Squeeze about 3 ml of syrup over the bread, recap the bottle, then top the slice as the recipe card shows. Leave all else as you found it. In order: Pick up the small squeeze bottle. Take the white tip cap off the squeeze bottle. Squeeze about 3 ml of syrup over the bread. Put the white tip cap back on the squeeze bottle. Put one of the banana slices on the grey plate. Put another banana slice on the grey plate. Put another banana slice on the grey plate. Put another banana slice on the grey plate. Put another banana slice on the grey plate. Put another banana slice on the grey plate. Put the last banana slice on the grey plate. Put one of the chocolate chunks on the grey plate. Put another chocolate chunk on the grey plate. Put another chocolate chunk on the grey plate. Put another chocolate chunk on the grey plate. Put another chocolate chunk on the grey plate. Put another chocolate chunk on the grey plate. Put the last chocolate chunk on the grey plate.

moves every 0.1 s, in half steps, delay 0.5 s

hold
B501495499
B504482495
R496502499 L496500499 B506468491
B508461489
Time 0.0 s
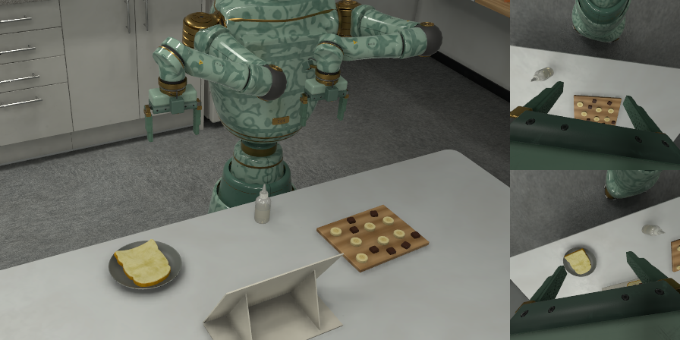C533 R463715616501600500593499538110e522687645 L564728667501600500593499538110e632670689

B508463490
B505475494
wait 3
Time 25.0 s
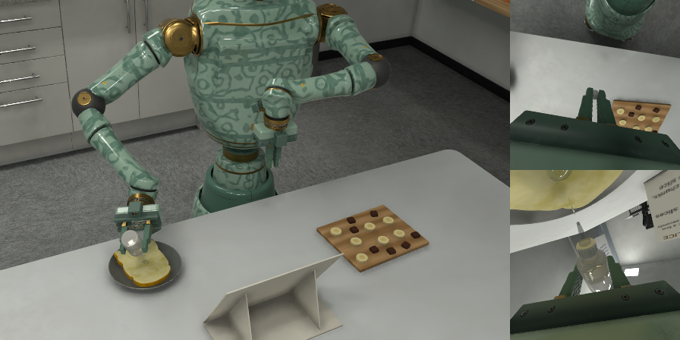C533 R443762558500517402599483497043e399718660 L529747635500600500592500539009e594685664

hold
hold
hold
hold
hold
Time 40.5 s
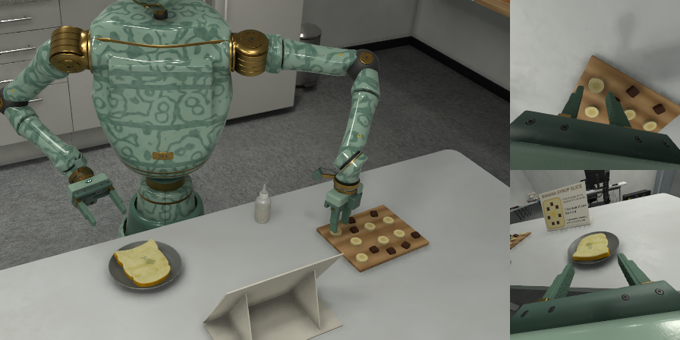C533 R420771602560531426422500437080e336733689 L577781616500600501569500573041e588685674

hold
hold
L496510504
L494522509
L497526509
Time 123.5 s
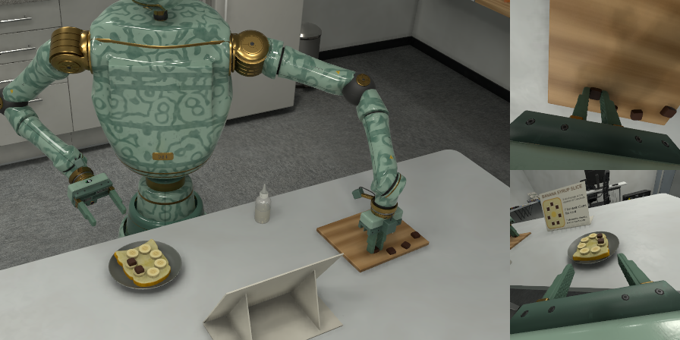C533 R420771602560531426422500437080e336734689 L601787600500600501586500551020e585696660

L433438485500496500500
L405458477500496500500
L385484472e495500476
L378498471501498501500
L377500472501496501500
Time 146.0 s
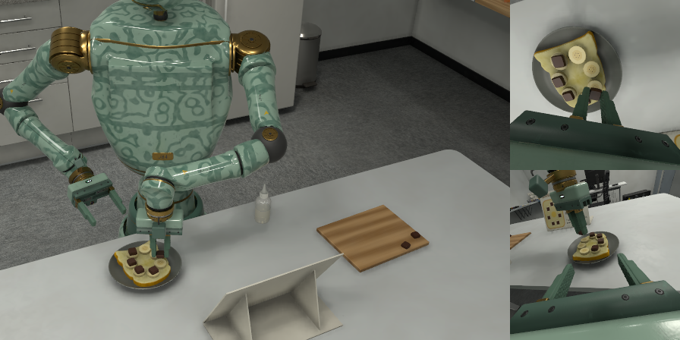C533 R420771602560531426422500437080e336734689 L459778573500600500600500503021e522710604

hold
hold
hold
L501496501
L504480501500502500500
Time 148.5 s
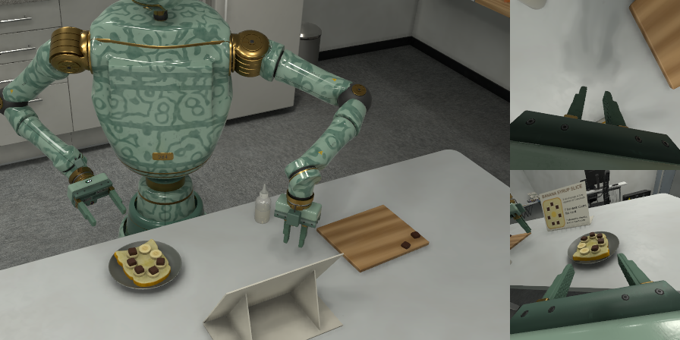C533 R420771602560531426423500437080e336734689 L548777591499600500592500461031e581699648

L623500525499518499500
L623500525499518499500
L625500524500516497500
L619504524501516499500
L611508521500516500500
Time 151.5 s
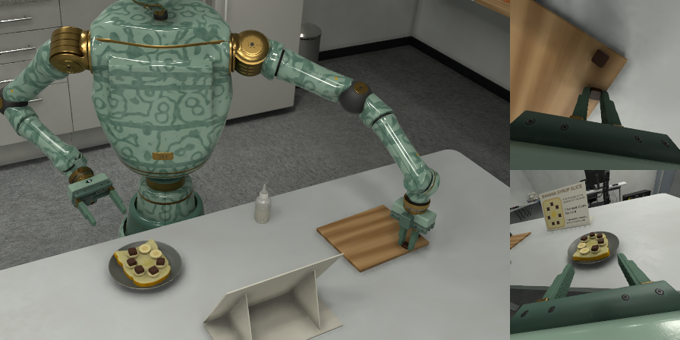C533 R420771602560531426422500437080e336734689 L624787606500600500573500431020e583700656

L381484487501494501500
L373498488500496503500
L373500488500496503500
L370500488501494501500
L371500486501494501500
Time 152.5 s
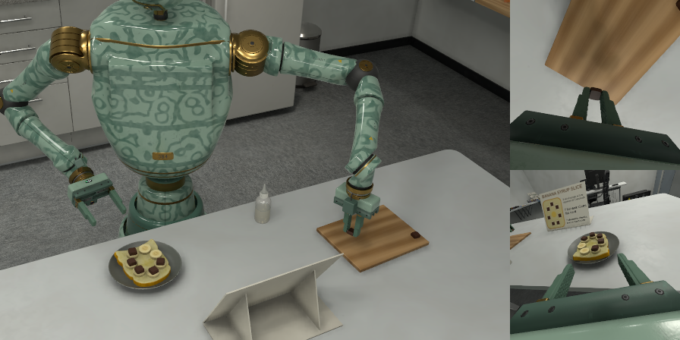C533 R420771602560531426422500437080e336734689 L580774601501600500578499437020e587690667

L374498486501494501500
L374498486
L374500489499496501500
L375500488499494501500
L375498488500494500500
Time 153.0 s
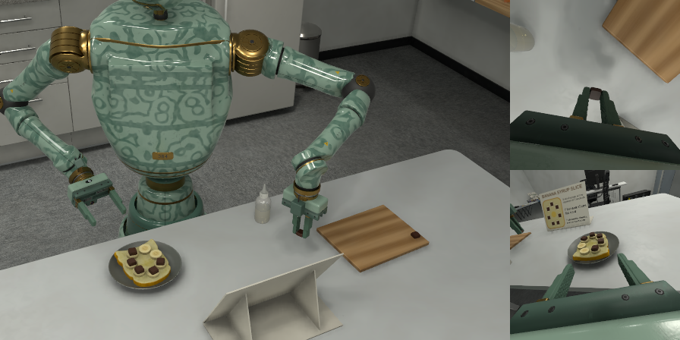C533 R420771602560531426422500437080e336733689 L546775597500600500581500441020e584695655

L375498488501494501500
L375498488501494501500
L377498489
L375498488500496500500
L375500488499494501500
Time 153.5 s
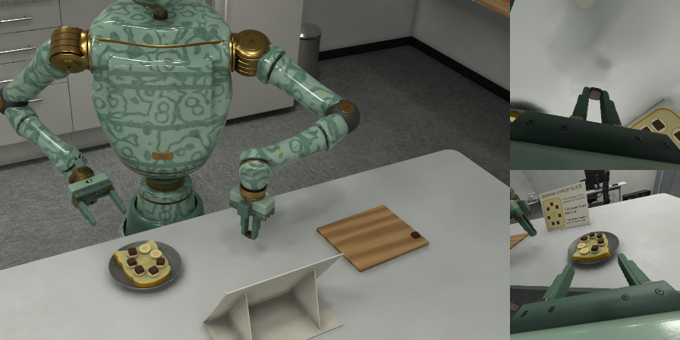C533 R420771602560531426422500437080e336733689 L512775593500600500583499445020e572705635

L375498488499494501500
L380498489
L385502489499498501500
L414508491500496503500
L448510494
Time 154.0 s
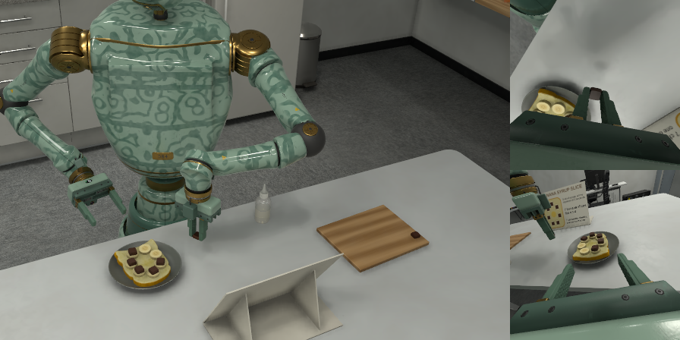C533 R420771602560531426422500437080e336733689 L477775589501600500586500449020e547711614

L477508497
hold
hold
hold
hold
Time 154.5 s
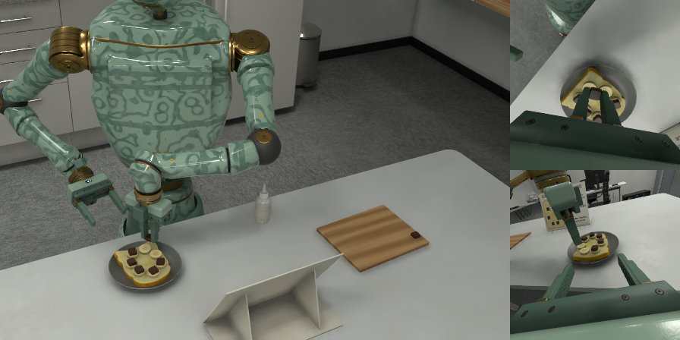C533 R420771602560531426422500437080e336733689 L449776586500600500588500452020e519712605

hold
hold
hold
hold
L499510499
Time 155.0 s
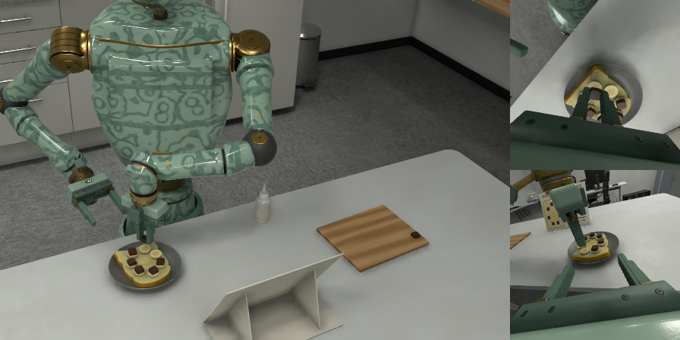C533 R420771602560531426422500437080e336733689 L447777586500600500588500452020e516713605

L497520497
L499524499
L500520500
L500514500
L500508500500498500505
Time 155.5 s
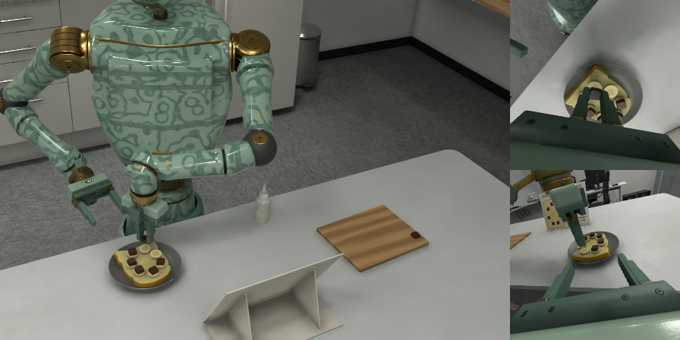C533 R420771602560531426422500437080e336733689 L447777586500600500588500452020e516713605

hold
hold
hold
L500496500
L504480501500498500500
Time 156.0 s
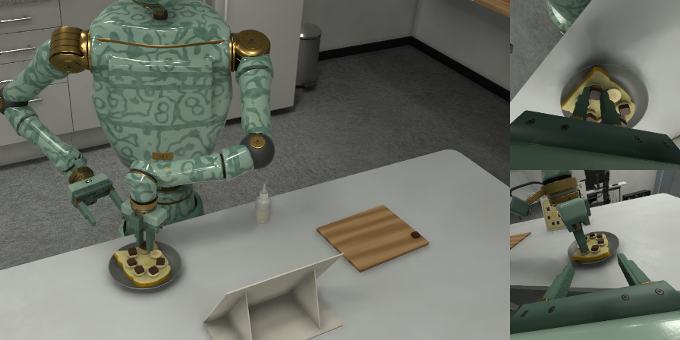C533 R420771602560531426422500437080e336733689 L447782585500600500588500452020e515716606

L518466504499496499500
L560470510499490499500
L603484517500486500506
L625494521499482501500
L629498522500482500500
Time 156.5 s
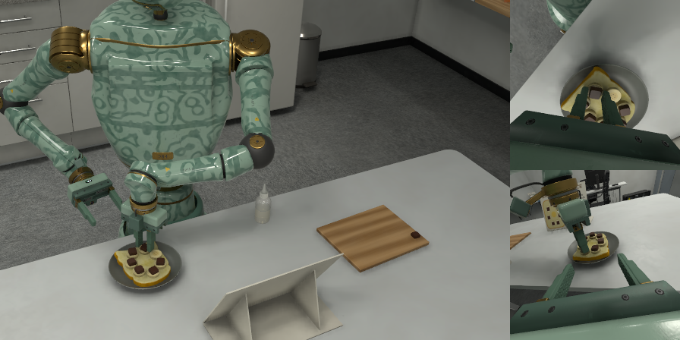C533 R420771602560531426422500437080e336733689 L447782586500600500588500453025e515716606

L629500522500482500500
L629500522499482499500
L630502521499482499500
L630502521499482499500
L628500521500482500500
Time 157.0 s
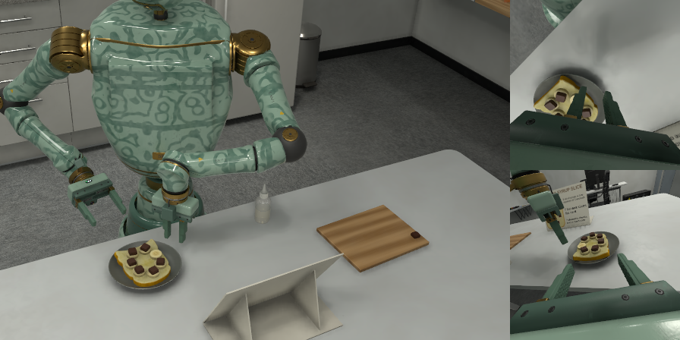C533 R420771602560531426423500437080e336733689 L470776589500600498593500464031e535712608

L628500521500482500500
L628500521499482499500
L629502522499484499500
L628500521499484499500
L628500521499482499500
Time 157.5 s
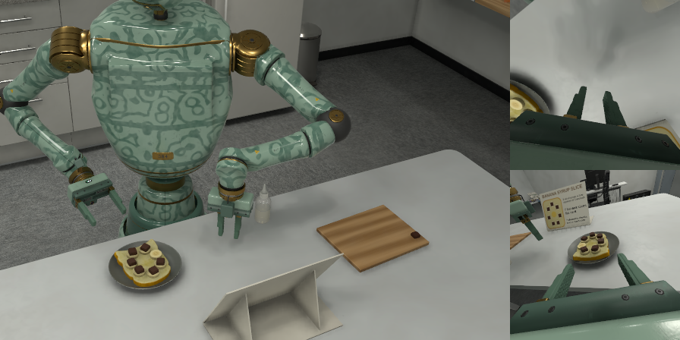C533 R420771602560531426423500437080e336733689 L505776595500600497598499480031e565707627

L628500521499482499500
L628500521499482499500
L628500521499482499500
L630500521499482499500
L628500521497482500500
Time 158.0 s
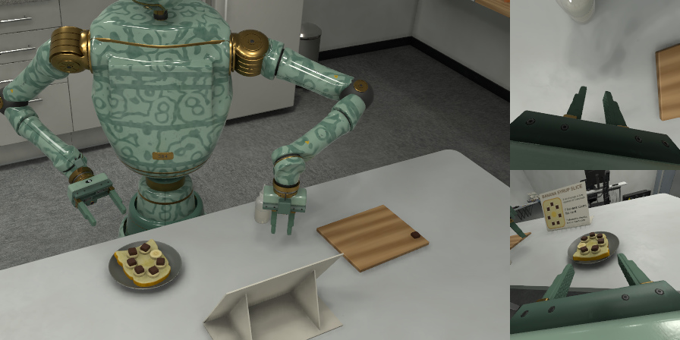C533 R420771602560531426423500437080e336733689 L540776601500600496600499496031e582697652

L628500521497482500500
L628498521499482499500
L628500521499484499500
L628500521499484499500
L629500522499482499500
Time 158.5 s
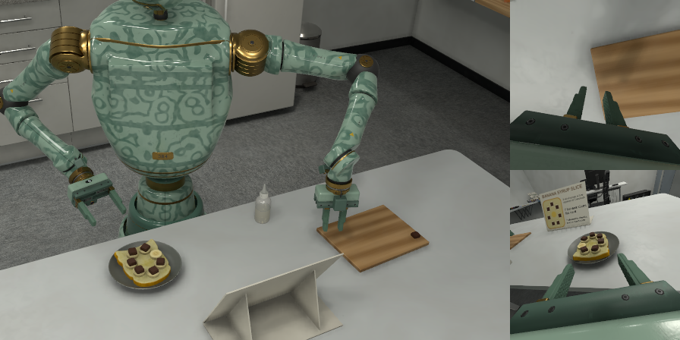C533 R420771602560531426423500437080e336733689 L575776607502600494599499513031e587687670

L625504521499482499500
L618510520499484499500
L584518514499488499500
L548524508499490499500
L520518503
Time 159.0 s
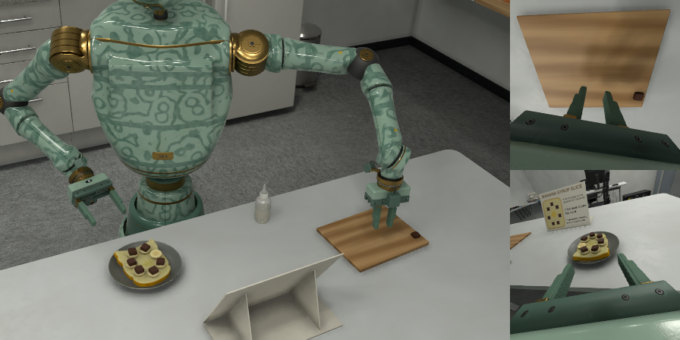C533 R420771602560531426422500437080e336733689 L610776613502600493596500529031e588684675

hold
L499500499501498499500
L497500500
hold
hold
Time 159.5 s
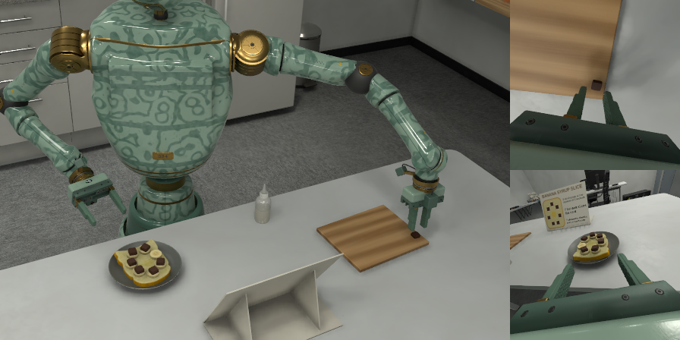C533 R420771602560531426422500437080e336733689 L633780617503600492591501541031e587691668

hold
hold
L501512501
L500524503500498500500
L499530501
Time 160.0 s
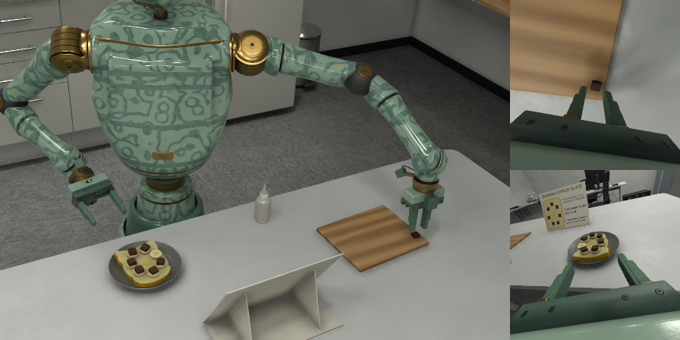C533 R420771602560531426422500437080e336733689 L633781617504600492591500542031e586692667

L501524501
L499516501
L499508501500498500488
L500504500
hold
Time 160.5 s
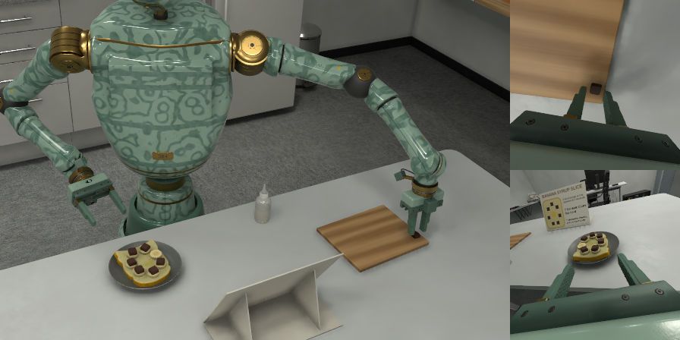C533 R420771602560531426422500437080e336733689 L633784617504600493591500542031e586694666

L500502500500500500497
L500498500
L499482499499502499500
L493460499499504499496
L463442492500512500509
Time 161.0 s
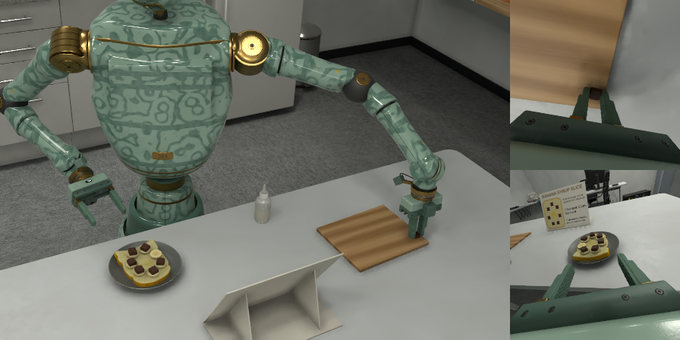C533 R420771602560531426422500437080e336733689 L633787618504600493590500543021e585696664

L428440485500518503500
L396460480499520501500
L379484478500518500500
L374498475501518501500
L371500475500518503500
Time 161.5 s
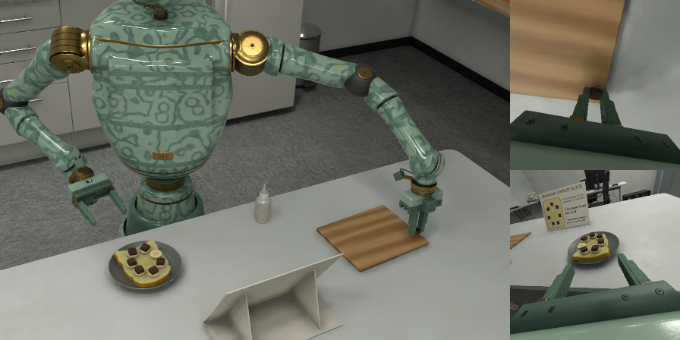C533 R420771602560531426422500437080e336733689 L632782617504600492591499541020e586693667

L370500476500518503500
L370500476501518501500
L371500475501518501500
L372500473501518501500
L374498475499518501500e495524453
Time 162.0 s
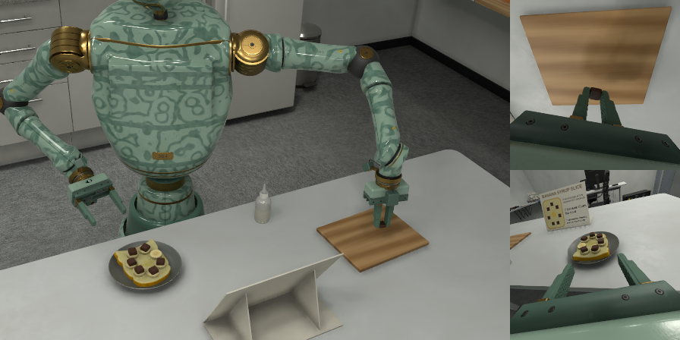C533 R420771602560531426422500437080e336733689 L602775611503600491597499524021e588683676

L374498478499518501500
L375498476500518500500
L374500478501518501500
L374500475501518501500
L374500475501518501500
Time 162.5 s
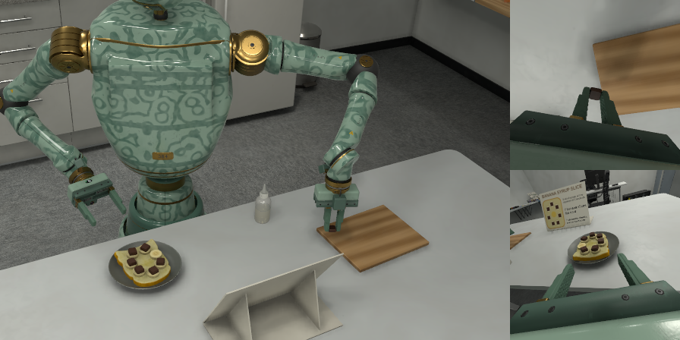C533 R420771602560531426422500437080e336733689 L567775604501600492600500508021e587688671

L375498476499518501500
L374498478499518501500
L374498478500518500500
L375498476500518500500
L377498475499518501500
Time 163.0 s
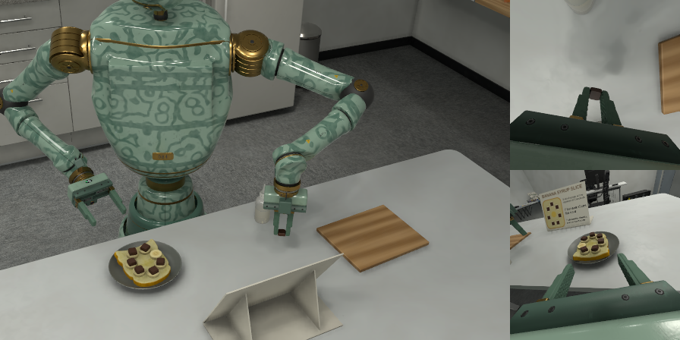C533 R420771602560531426422500437080e336734689 L533775597500600492600500491021e583697653

L375498476500518500500
L372498476500518500500
L374498475499518501500
L377500478500516503500
L384502479500514503500
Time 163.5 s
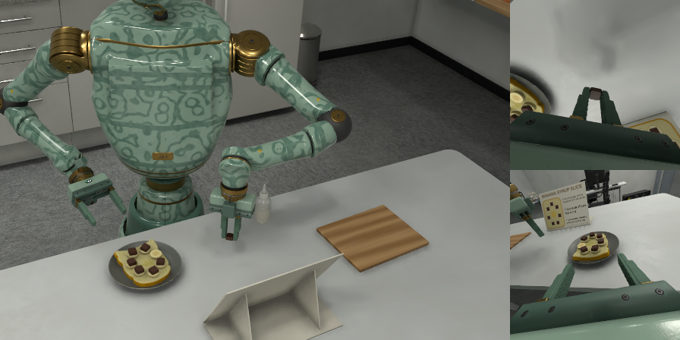C533 R420771602560531426422500437080e336734689 L499775590498600491597500474021e566708628

L412506484499514501500
L446510489499512501500
L477508495499506501500
hold
hold
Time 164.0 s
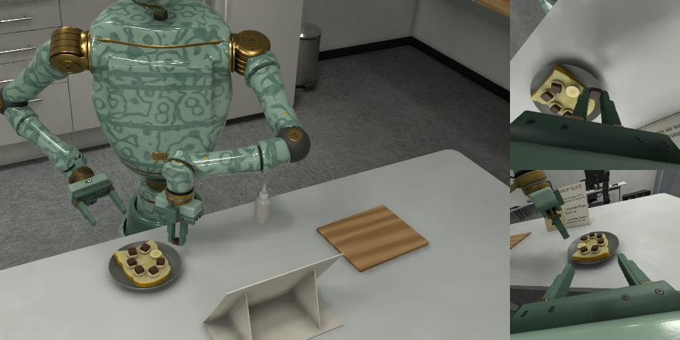C533 R420771602560531426422500437080e336734689 L462775583497600493591500458021e532713607

hold
L500510500
L501522501
L501524501
L500520500
L500514500
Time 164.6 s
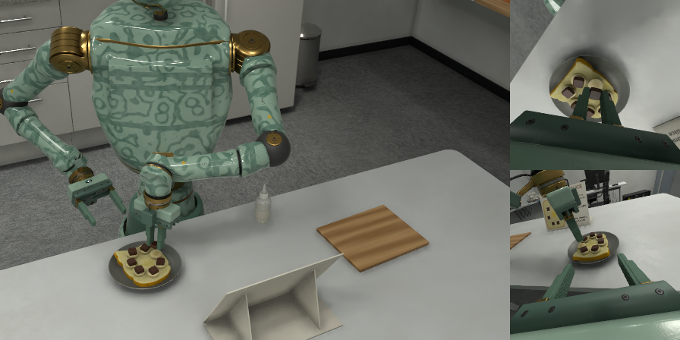C533 R420771602560531426422500437080e336734689 L454777581496600492588500453021e525714606

L500508500500500500510
L500504500500500500505
L500500500
hold
L501496501
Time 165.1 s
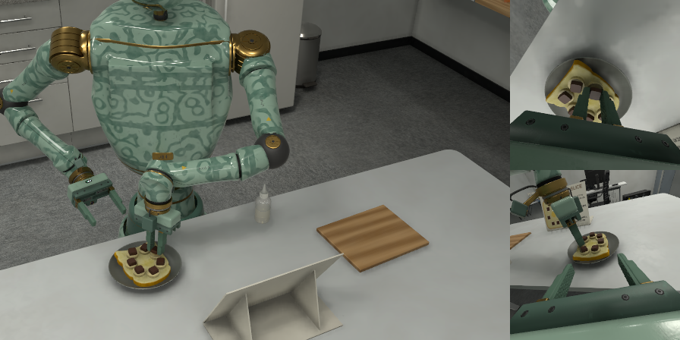C533 R420771602560531426422500437080e336734689 L454782581496600492588500453021e524717607

L501484501
L501464501
L501432501
L506408508500500500540
L519402532501502499540
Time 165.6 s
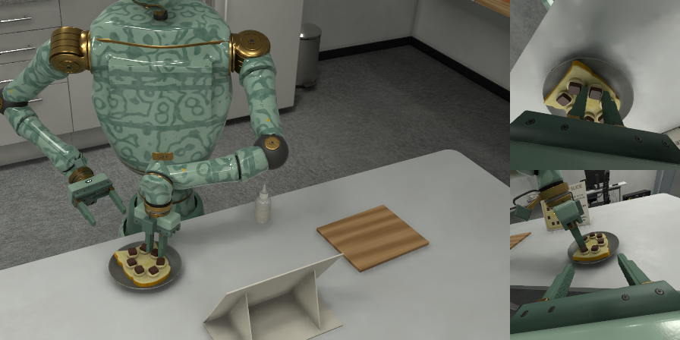C533 R420771602560531426422500437080e336734689 L454783581496600492588500453026e524717608

L533408558501502499524
L548432583
L558458598
L559474600
L554480591
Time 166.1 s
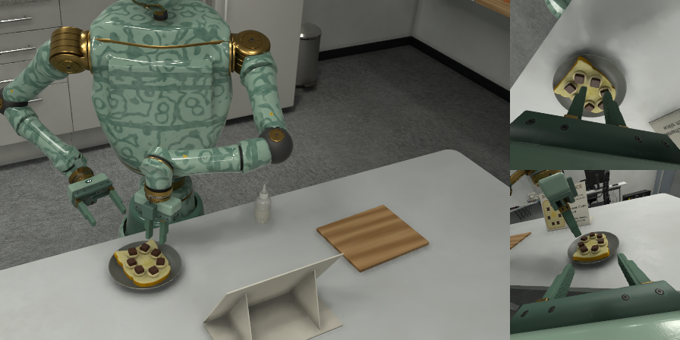C533 R420771602560531426422500437080e336734689 L455769582495600492588500453046e527709605

L541486570
L526490545
L513496521
Le503504503
hold
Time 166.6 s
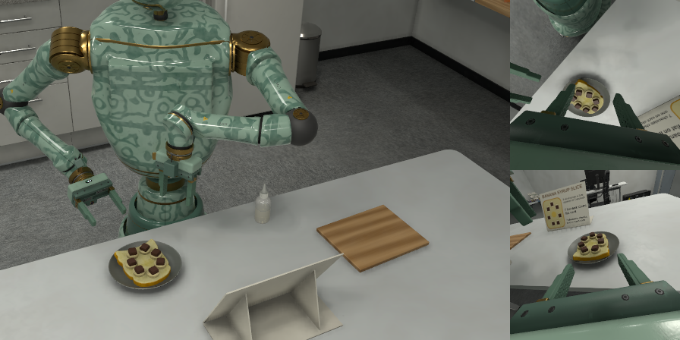C533 R420771602560531426423500437080e336734689 L469752605495600491588500452070e544695607

hold
hold
hold
hold
hold
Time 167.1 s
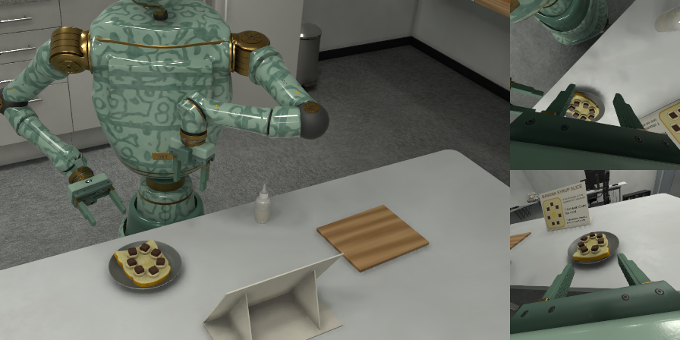C533 R420771602560531426422500437080e336734689 L473751614495600492588500452070e547694608

hold
hold
hold
hold
hold
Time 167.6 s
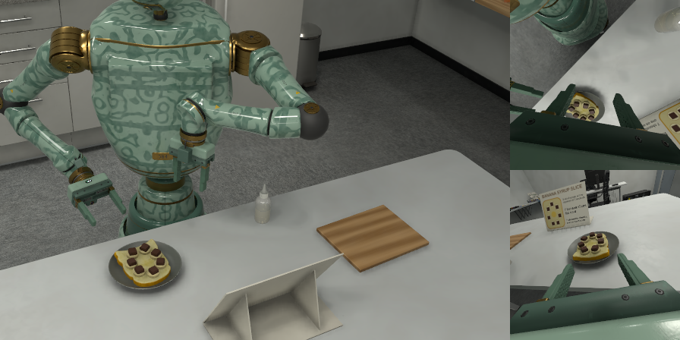C533 R420771602560531426422500437080e336734689 L473751614496600492588500452070e547695608

hold
hold
hold
hold
hold
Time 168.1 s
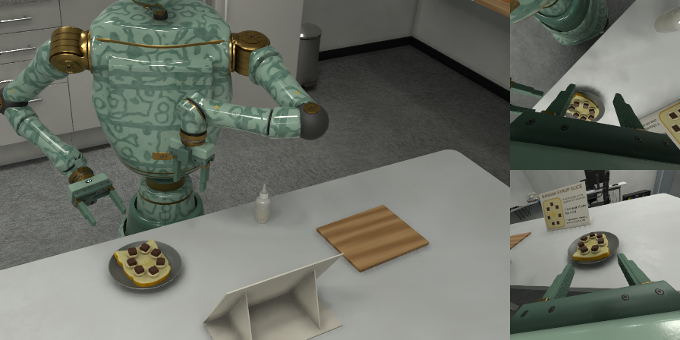C533 R420771602560531426422500437080e336734689 L473751614496600492588500452070e547694608

done
